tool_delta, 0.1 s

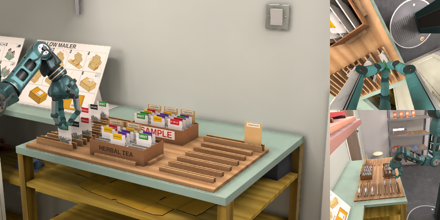R -331 520 1716, 0 100 0, -100 0 4, 3, tips 0 -9 152, 11 6 153, -7 4 153. Base. Camera 614, 0 27 96, 100 1 0

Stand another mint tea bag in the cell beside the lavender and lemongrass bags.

R500499480500500500497t500509496i487493493m510494493 B500500500
